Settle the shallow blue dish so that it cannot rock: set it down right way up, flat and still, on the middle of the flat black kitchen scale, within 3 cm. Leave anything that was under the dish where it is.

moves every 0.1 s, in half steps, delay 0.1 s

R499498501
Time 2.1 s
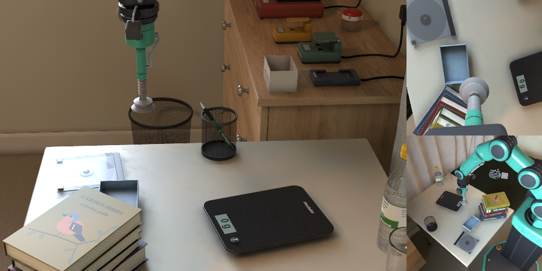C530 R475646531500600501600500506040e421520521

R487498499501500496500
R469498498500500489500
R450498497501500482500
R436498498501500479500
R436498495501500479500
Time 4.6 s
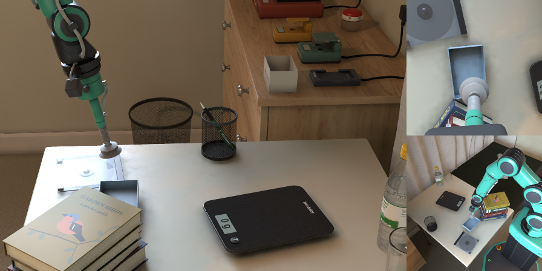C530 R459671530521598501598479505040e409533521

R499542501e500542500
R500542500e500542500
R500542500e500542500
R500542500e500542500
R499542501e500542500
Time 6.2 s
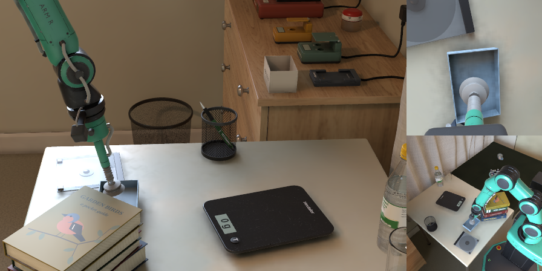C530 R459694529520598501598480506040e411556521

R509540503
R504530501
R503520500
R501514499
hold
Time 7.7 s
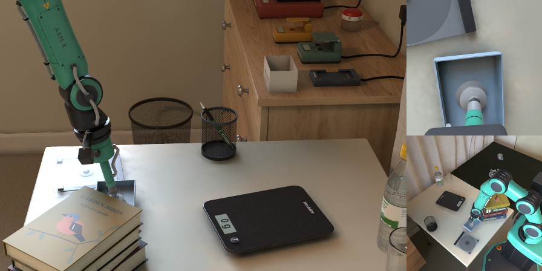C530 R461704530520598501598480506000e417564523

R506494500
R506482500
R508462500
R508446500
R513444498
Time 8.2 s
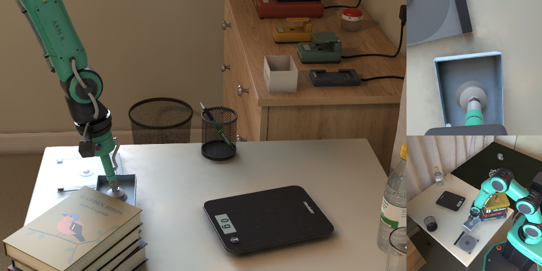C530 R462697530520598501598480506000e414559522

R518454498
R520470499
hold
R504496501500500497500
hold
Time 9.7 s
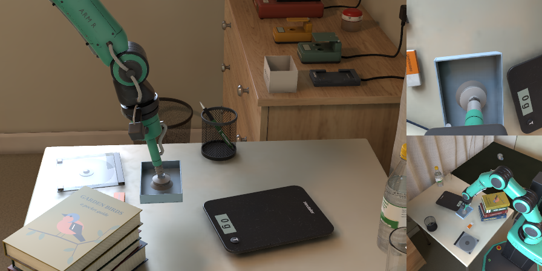C530 R487689526521598501598479506000e420562519

R604506485
R604508485498502496500
R604512485
R601518485498500493500
R596526488
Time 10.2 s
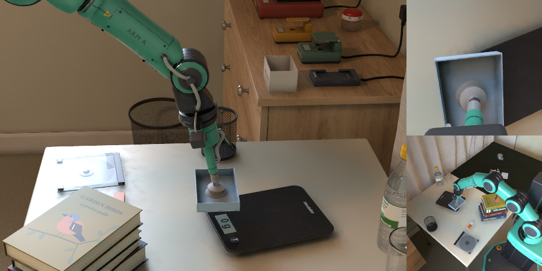C530 R514691521521598501598479505000e432579516

R579532492
R563536494500502494500
R544534497
R527532501
R516524501
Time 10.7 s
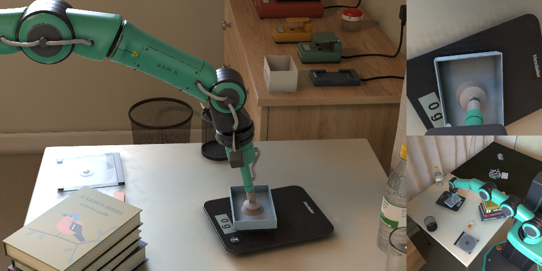C530 R529699519523597501597477504000e440603515

R510518501
hold
R504508501
hold
hold
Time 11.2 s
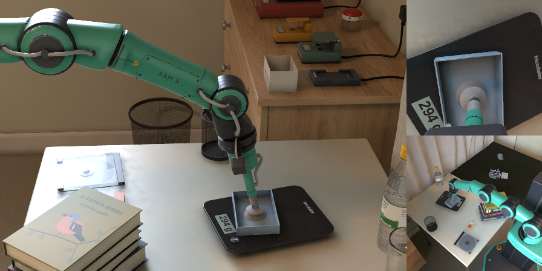C530 R530701519524597501597476504000e440608515

R504508501499500501530
hold
hold
hold
hold
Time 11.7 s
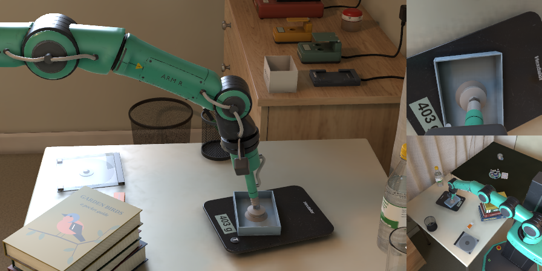C530 R531702519522597501597478504040e441610515

R496500502
hold
hold
R501498501500500497500
R513490504500500494500
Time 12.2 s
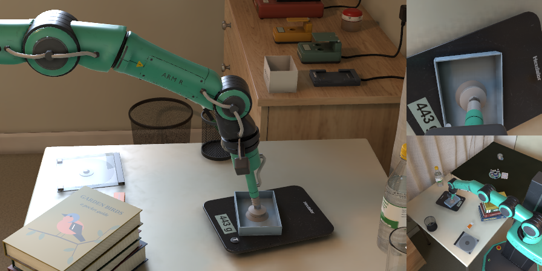C530 R531701519523597501597477504040e440608515

R523486505500500492500
R530492506500500489500
R530496503501500487500
R524498503500500489500
R514498502
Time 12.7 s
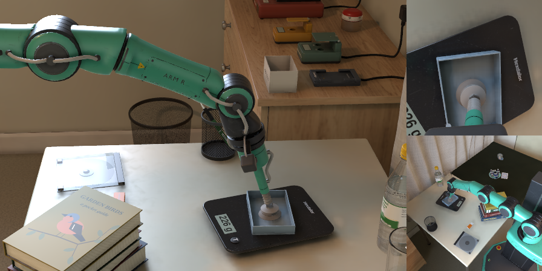C530 R538699519531595501595469504040e441611515

R504500504500500497500
hold
hold
hold
R497484500
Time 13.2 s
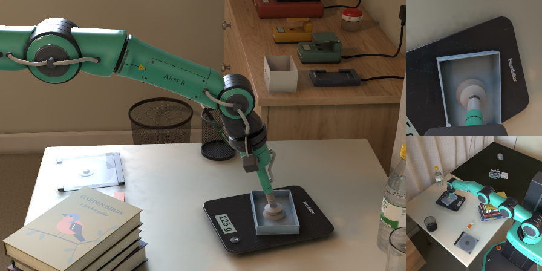C530 R539699520533594501594467504040e441612515

R493464499
R489438500
R483418501
R480402501
R479400499
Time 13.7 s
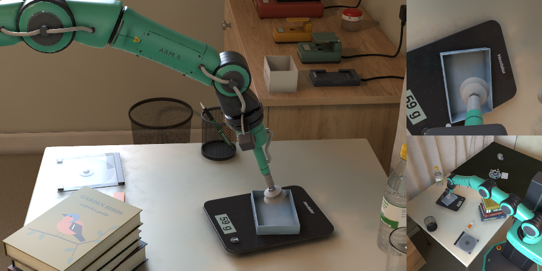C530 R537686520533594501594467504040e439598515

R480414501
R486434500
R490462502
hold
hold
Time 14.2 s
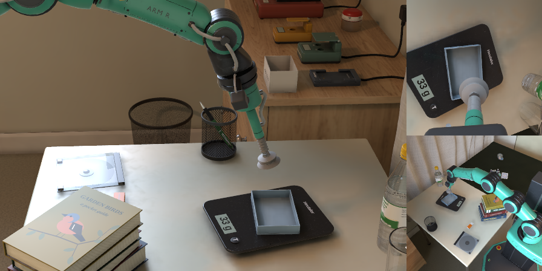C530 R534669519533594501594467504040e434582515

hold
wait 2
R497498500
R496496502
hold
hold
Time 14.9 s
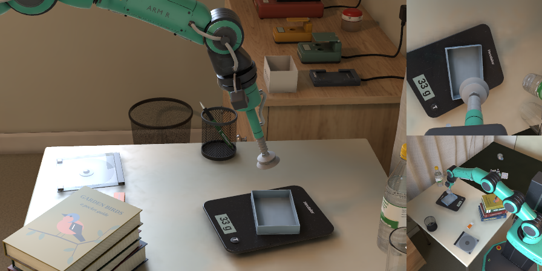C530 R534668519533594501594467504040e434582515

hold
hold
hold
hold
hold
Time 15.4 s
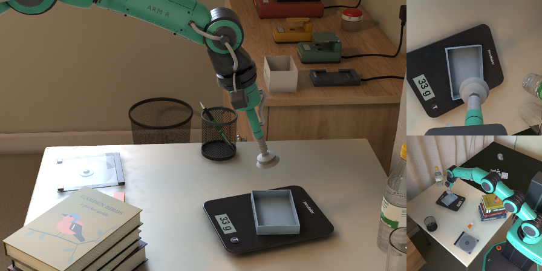C530 R534668520533594501594467504040e434582515

hold
hold
hold
hold
hold
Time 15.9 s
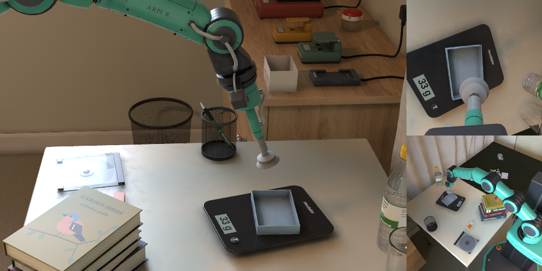C530 R534668520533594501594467504040e434582515

done
